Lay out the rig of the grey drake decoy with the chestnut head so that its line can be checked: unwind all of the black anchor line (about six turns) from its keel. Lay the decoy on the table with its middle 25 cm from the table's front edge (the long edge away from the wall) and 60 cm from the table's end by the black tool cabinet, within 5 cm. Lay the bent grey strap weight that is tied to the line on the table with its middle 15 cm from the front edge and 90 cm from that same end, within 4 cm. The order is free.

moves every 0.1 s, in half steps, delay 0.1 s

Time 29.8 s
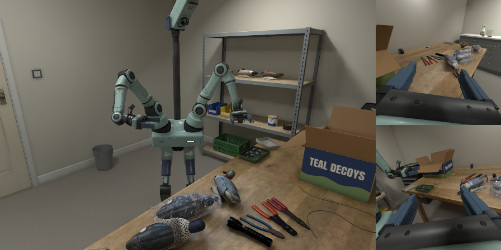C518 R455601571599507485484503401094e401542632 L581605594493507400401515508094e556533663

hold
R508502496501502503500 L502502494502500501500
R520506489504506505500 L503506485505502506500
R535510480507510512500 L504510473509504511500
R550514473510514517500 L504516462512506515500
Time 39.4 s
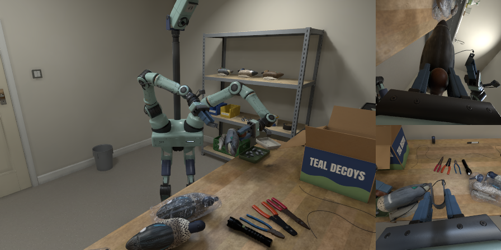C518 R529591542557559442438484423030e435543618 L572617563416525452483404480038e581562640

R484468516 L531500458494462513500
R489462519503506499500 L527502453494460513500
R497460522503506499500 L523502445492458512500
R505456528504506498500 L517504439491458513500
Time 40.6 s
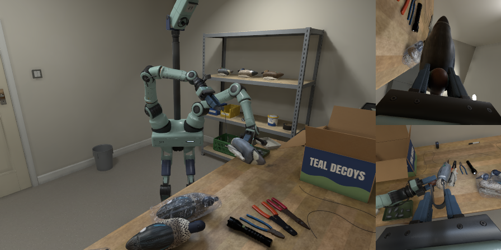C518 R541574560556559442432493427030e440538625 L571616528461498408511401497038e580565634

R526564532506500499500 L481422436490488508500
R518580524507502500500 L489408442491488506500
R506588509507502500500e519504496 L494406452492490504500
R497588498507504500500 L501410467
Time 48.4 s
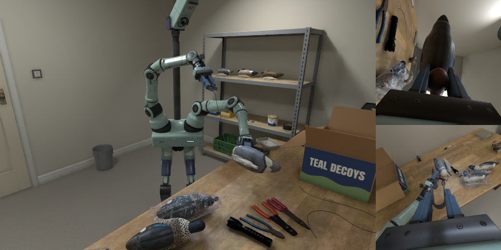C518 R531549560538559429411503455030e443534631 L567610490483487402508401512038e574585616

R510620543513504506500 L519408447500484507500
R494626527513506506500 L526404462502488508500
R484628513513506506500 L528402476502490508500
R470626499510506507500 L533406491501494506500
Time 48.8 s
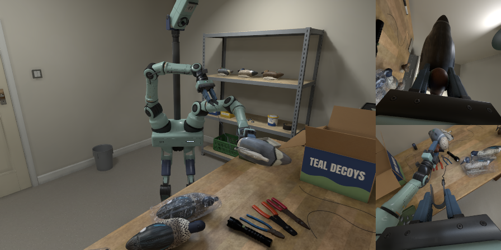C518 R533570566534565432410503457030e443534631 L570596481492489401512401510038e568583611

R460622485510508507500 L534412504501496506500
R445610467507510507500 L539426517
R433598452505510506500 L543438529501502503500
R422580440503510507500 L545452540498506499500
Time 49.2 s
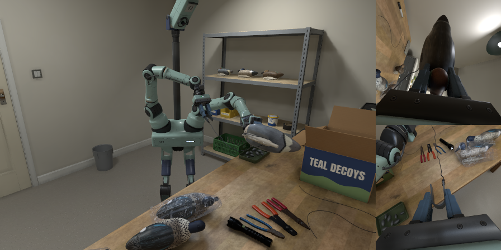C518 R526591563528570434408501462030e441535629 L576581482495491401514401509038e567578613

R418562435501510506500 L548466547496510495500
R425542439501508506500 L542482545496510495500
R437528450501508503500 L532492539496510495500
R461514469 L518496524
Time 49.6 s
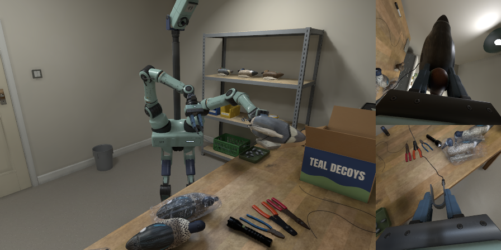C518 R512602552522572434406498467030e437537626 L584576490489490401513401508038e572573619

R481504485499504502500
hold
R500498500 L502496501498500499500
hold
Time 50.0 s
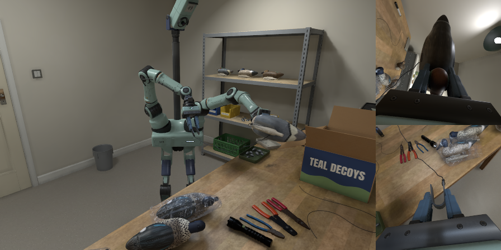C518 R509603549520572433405498469030e436537625 L585576492487490401512401508038e573571621

hold
hold
hold
hold
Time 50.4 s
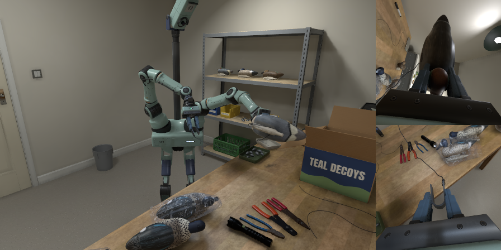C518 R509603549520572433405497469030e436537625 L586576492487490401511401508038e573571622

hold
hold
hold
hold
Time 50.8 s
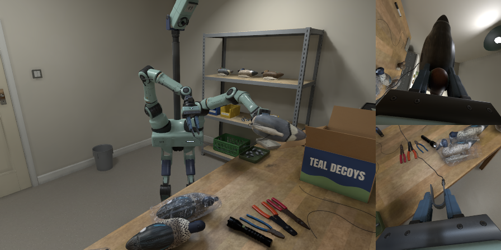C518 R509603549520572433405497469030e436537625 L586576492487490401511401508038e573571622

hold
hold
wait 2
R481504482500502500500 L508498513497506498500
R460506463499504502500 L514500529495510497500
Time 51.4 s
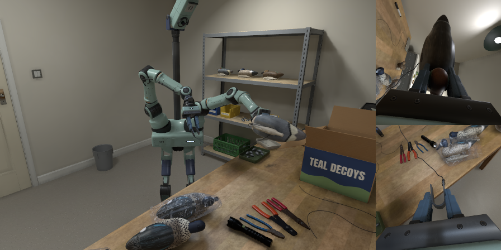C518 R509603549520572433405497469030e436537625 L586576492487490401511401508038e573571622

R432508440498506503500 L524502550493516493500
R418508425498508503500 L524502565492522490500
R405510412495510504500 L522502578493526488500
R404512406495510504500 L514502589495530487500
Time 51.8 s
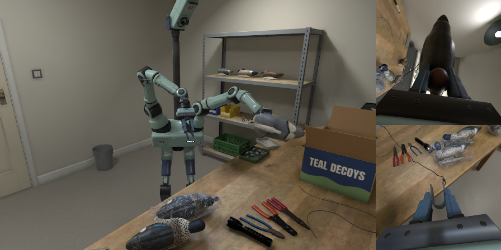C518 R500604540517571432404496472030e433538623 L589577499478489403508401510038e576570626

R404514403493510503500 L503504599496534488500
R408514401494510501500 L495502608496538488500
R413512400494510501500 L483504614496540488500
R421510403493508503500 L474504617496542488500
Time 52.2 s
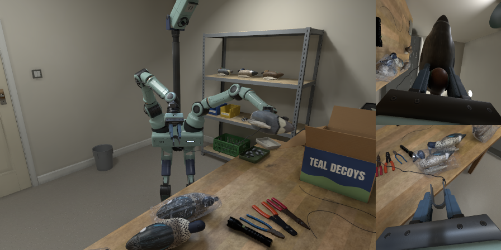C518 R483606523511570429403493478030e430542619 L590577516459490409502401511038e580566633

R432506408492508502500 L461504618498544489500
R442504415490506500500 L455504617497546491500
R455500421491506499500 L447506614497548493500
R465496428491506499500 L442508610496548495500
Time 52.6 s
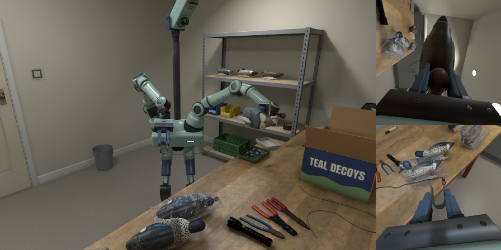C518 R471608507507567426402492483030e429549612 L584578536437493423497401511038e581561641

R479490435491506499500 L436510604497548498500
R487484441491504499500 L432512601498548499500
R500476447491504499500 L428514596497548501500
R508468452491502499500 L425520592497546501500
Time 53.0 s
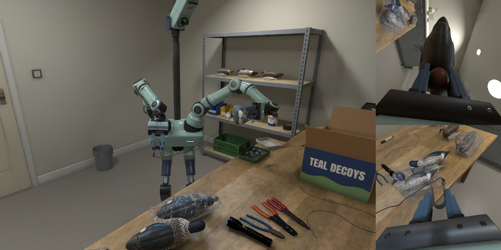C518 R466607495505563423401492487030e430555606 L574580555417495444498401513038e581558645

R517454461491502499500 L424528586500546500500
R522438467490502500500 L426540580504544498500
R525412481488504499500 L435558567509538494500
R524394492488504499500 L448574552512528489500
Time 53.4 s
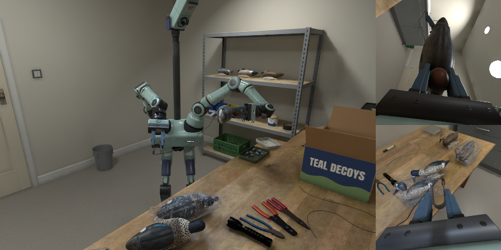C518 R468600487504559419401492488030e434560602 L561585570405496468500401512038e580556646

R522378507488504499500 L463584533517518485500
R519370518490504500500 L475588515520508482500
R519368530490504500500 L486584500521500480500
R515370539491504499500 L493580488520492482500
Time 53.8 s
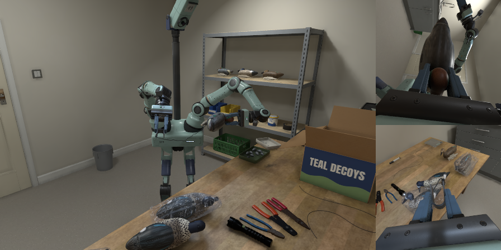C518 R472580487503554416401491491030e438558604 L553599577402507481492400503038e579557644

R515374546493504500500 L500572476517486485500
R512382549493506500500 L504564469515484488500
R509400547 L509550465511482491500
R505422539496504499500 L512534467508484496500
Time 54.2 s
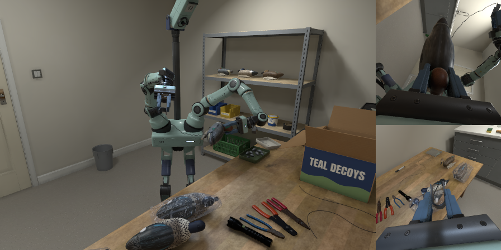C518 R475558495500550413401491494030e441552609 L553613573405520476481402491038e579559642

R499450526 L510518478503488499500
R501478513497502501500 L503506488502494501500
hold
hold
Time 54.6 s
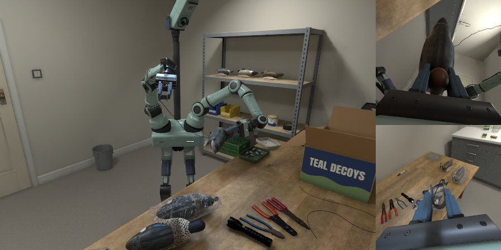C518 R475547500499548412400491496030e442548612 L554617569408524470480403486038e580560641

R500500500500500500500 L499498502501500503500
hold
hold
hold
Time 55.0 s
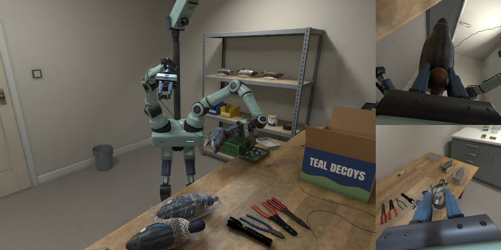C518 R475547500499548412400491497030e442548612 L554617569408524470480403485038e580560641

hold
hold
hold
hold
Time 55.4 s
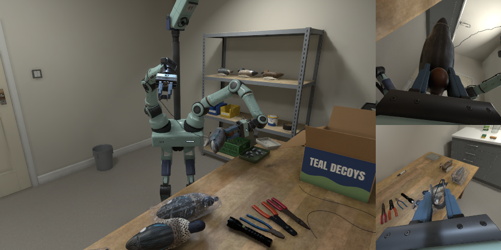C518 R475548500499548412400491497030e442548612 L554617569408524470480403485038e580560641

hold
hold
hold
hold
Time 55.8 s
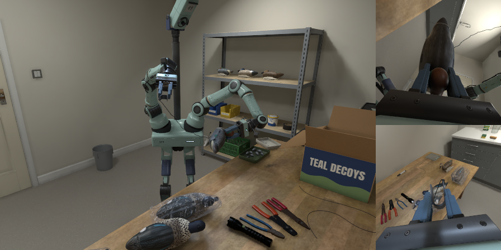C518 R475548500499548412400491497030e442548612 L554617569408524470480403485038e580560641

hold
R496482509500502500500 L511502483498492503500
R494464520497504501500 L525506466496482507500
R490448532496506499500 L541506446492470509500e521526502
R489442538496508499500 L552504434489464509500e522530503
R491436545496510499500 L556502422488460511500
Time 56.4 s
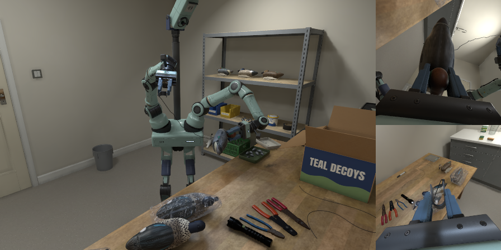C518 R474543503497547412400491499030e442547614 L558618564410521461483402486038e581562640

R497434551496510499500 L554502413485458512500
R503434555496510499500 L551500407485458512500
R508438559496510499500 L549496403485458512500
R516442562496510499500 L545492398485458512500
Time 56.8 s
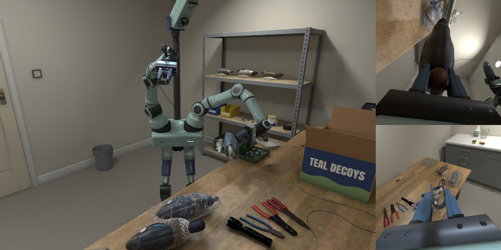C518 R474532511492544411400491505030e443543619 L567619550422512439492401491038e585568639

R522444563494510498500 L542488395483456510500
R530448566494508498500 L538486390482456509500
R538454569496508499500 L532482389482458509500
R547462570497508498500 L529480387483458508500
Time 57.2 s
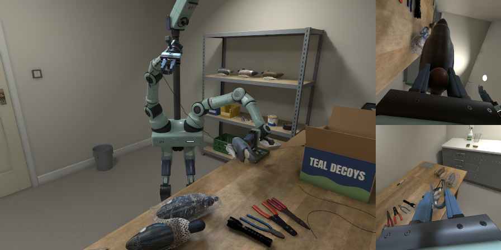C518 R477522522487541410401492511030e446539624 L575618532440502420499400499038e586575636

R553468572497508498500 L524476386483458508500
R559478574497508498500 L522472389483456508500
R564486577498508499500 L518470391481456507500
R571498580498510499500e546494536 L514466394481458507500
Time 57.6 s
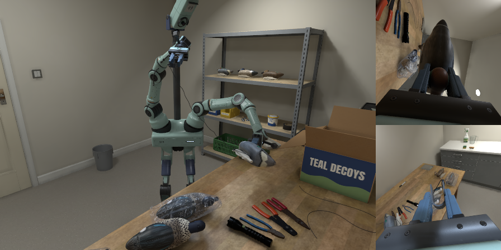C518 R486516535484540410401494515030e451537629 L580614512462492408502400508038e585582629

R576508583498510499500e547496537 L514468398481458504500
R580526586501512498500e546496536 L512468404482458502500
R579542587503512499500e542500531 L510472415483458500500
R574560584506514499500 L511474427483460500500
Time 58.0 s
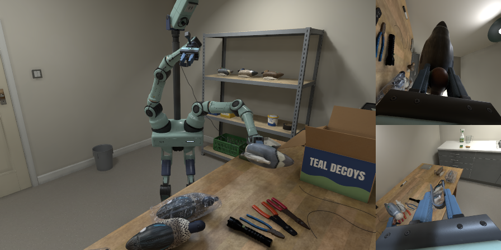C518 R499517549479539411402495521030e459536635 L583609494487481403501402519038e580592619

R569578580508514498500 L514478440486462500500
R558594575508514498500 L520478456489468502500
R547606570511514498500 L526476469492472504500
R532618560511516498500 L531472480493480507500
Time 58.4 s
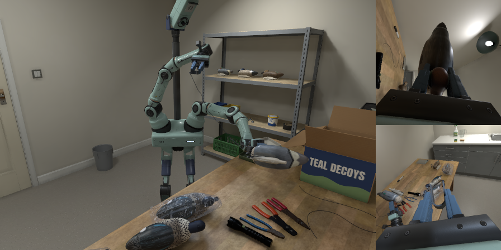C518 R511529563472543414404495529030e465536639 L586606482510474404496403526038e571600610

R522624553514516497500 L535468488493484510500
R513630545514516497500 L537466496495490511500
R507632539514514497500 L536464500495492511500
R500634532514514497500 L533462505495496511500
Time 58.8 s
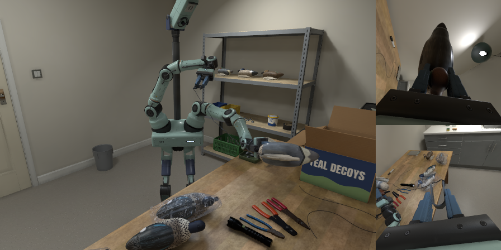C518 R516550573465549420407493537030e466536639 L592602479522473406498404528038e566602607

R496634524512512496500 L529460510495498511500
R492636516512512496500 L527460514493502510500
R487636508512510496500 L522460517494504508500
R482634498512510496500 L520460521494506508500
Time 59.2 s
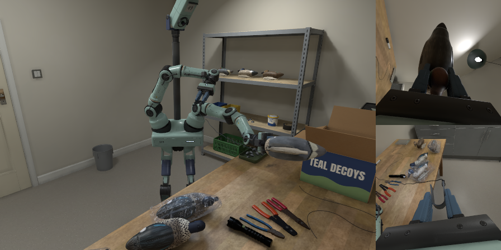C518 R516574578460555427410492544030e466538636 L598596481525473407504405529038e567599608

R477632487509508497500 L516460526497508508500
R470628477508508496500 L515460532497510508500
R461624464508506496500 L513464538498514506500
R452614453508506496500 L511468544501516503500
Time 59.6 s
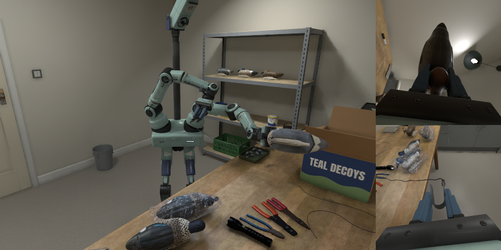C518 R512598576457560433413491548030e467541631 L601589485522473406511405530038e573594612

R444606443507504497500 L511474548501518498500
R435592436507504497500 L509480554503520495500
R428576432504504498500 L508488559504522493500
R431556438504504498500 L506494555503520492500
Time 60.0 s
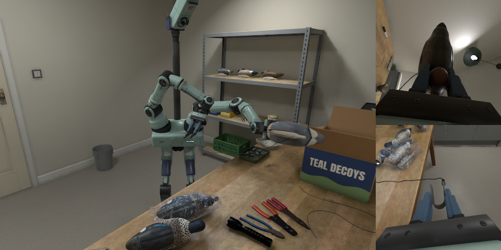C518 R503617566456564437414491550030e465545624 L603585493512474404514405527038e580586622

R441538448 L505498547503516492500
R464520468 L503500528
hold
R495500497 L501498503498500499500
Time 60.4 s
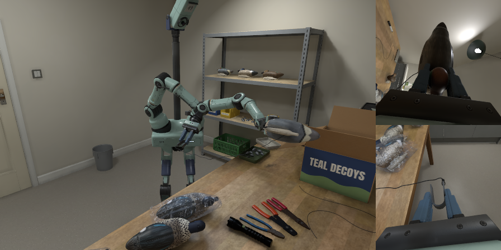C518 R492625557456565439415491552030e460547619 L604584501501477403512403523038e585581630

hold
hold
hold
hold
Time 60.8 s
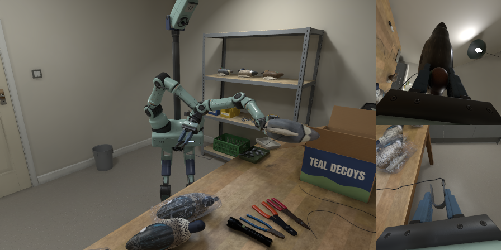C518 R492625556456565439415491552030e460547618 L604584502501478403512403522038e585581630

hold
hold
hold
hold
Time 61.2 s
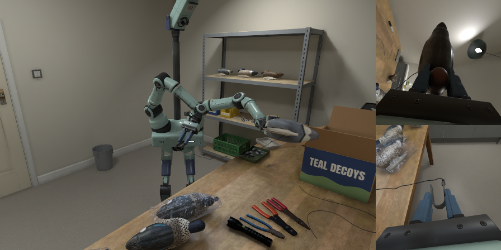C518 R492625556456565439415491552030e460547618 L604584502501478403512403522038e585581630

hold
hold
hold
hold
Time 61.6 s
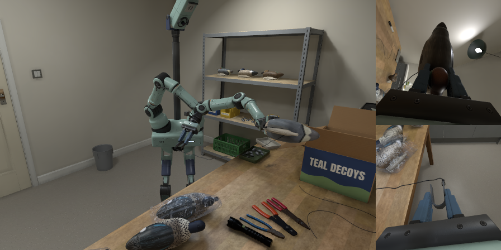C518 R492625556456565439415491552030e460547618 L604584502501478403512403522038e585581630

hold
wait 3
R480500484500502500500 L501498513498504499500
R458500466 L504498527498510496500
R426496445499504502500 L506498545498516492500
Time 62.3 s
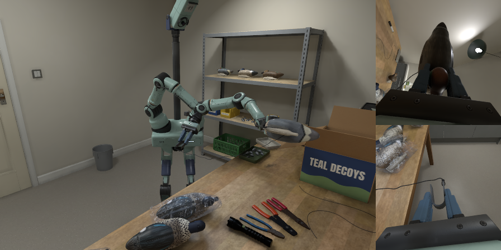C518 R491625556456565439415491552030e459547618 L604584502500478403512403522038e585581630

R410490434 L503500555497520491500
R397484423497502501500 L501502566498524489500
R394482418497502501500 L494506573498528489500
R393482415 L487506583501532488500
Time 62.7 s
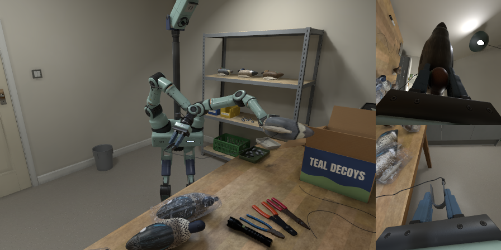C518 R477624545454565439416490553030e451546616 L604585511488478403509403521038e588578636

R394482414496500499500 L481506589501536488500
R397480413 L474504596500538490500
R398478412497498498500 L467506598500540490500
R403476412497498498500 L460506606497542491500
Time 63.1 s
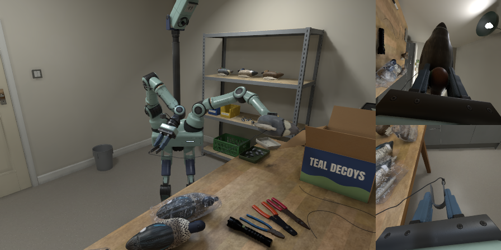C518 R459621530454564438416492554030e442546614 L602586526467480408506402519038e589573644

R406474414494498498500 L453506608497544491500
R414470417492496497500 L445508610496546492500
R420468422492496497500 L440506609497546493500
R431466427494496498500 L434508608496548495500
